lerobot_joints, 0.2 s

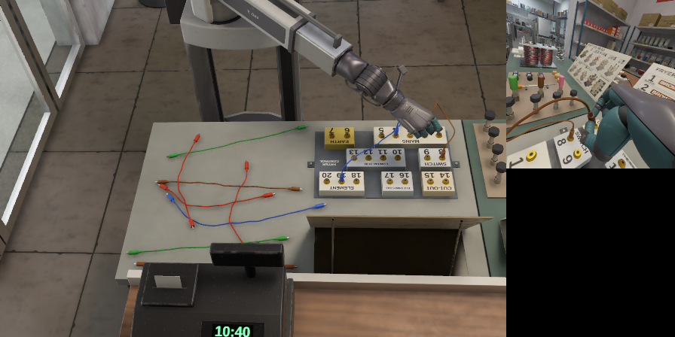R joints -53 80 126 26 -29 -1, 451 650 145, -15 45 -88, 72 67 21, 0, tips 18 37 103, 19 58 103, 7 33 70, -8 28 64, -17 31 56. Torso joints 696. Base. Camera 1724 432 1484, -63 -15 -76, -13 99 -9
{"j1.pos": -52.6, "j2.pos": 80.5, "j3.pos": 126.4, "j4.pos": 26.5, "j5.pos": -29.2, "j6.pos": -1.2, "grip.pos": 0, "thumb_x.pos": 17.8, "thumb_y.pos": 36.7, "thumb_z.pos": 103.3, "index_x.pos": 18.9, "index_y.pos": 58.2, "index_z.pos": 103.3, "middle_x.pos": 6.8, "middle_y.pos": 32.7, "middle_z.pos": 69.9, "ring_x.pos": -7.6, "ring_y.pos": 28.5, "ring_z.pos": 64.1, "little_x.pos": -16.7, "little_y.pos": 31.3, "little_z.pos": 56.0, "t1.pos": 696.3, "forward.pos": 0.0, "left.pos": 0.0, "turn_left.pos": 0.0}

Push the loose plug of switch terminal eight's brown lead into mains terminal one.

{"j1.pos": -55.3, "j2.pos": 79.7, "j3.pos": 123.4, "j4.pos": 27.9, "j5.pos": -29.3, "j6.pos": 7.5, "grip.pos": 0, "thumb_x.pos": 18.6, "thumb_y.pos": 43.5, "thumb_z.pos": 98.4, "index_x.pos": 20.9, "index_y.pos": 48.9, "index_z.pos": 97.5, "middle_x.pos": 6.8, "middle_y.pos": 32.9, "middle_z.pos": 69.7, "ring_x.pos": -7.7, "ring_y.pos": 28.8, "ring_z.pos": 63.2, "little_x.pos": -16.0, "little_y.pos": 30.9, "little_z.pos": 57.0, "t1.pos": 696.3, "forward.pos": 0.1, "left.pos": -0.1, "turn_left.pos": 0.0}
